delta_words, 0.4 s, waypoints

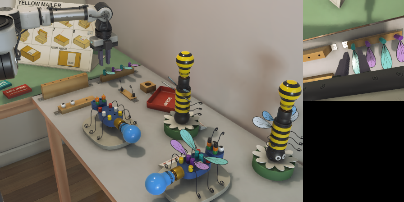R -202 638 1407, -4 100 6, 82 0 58, 21. Base. Camera 1493, 0 51 86, 100 0 0

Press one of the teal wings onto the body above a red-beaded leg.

R left 4 down 36 away 5 cw 1 B500500500
